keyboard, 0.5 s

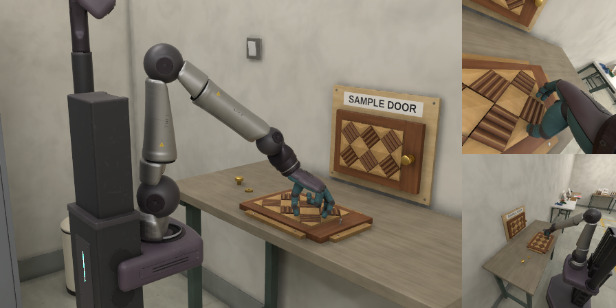R 222 535 1381, 2 100 0, 99 -2 -11, 62, tips 15 8 124, 24 85 125, 6 84 125, -10 41 60, -22 40 55. Base. Camera 1377, 0 26 97, 100 0 0

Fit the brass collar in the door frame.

> a1 r17 z5 thumb 0 -3 0 index 0 3 0 middle 0 4 0 ring 0 1 4 little 1 -1 3
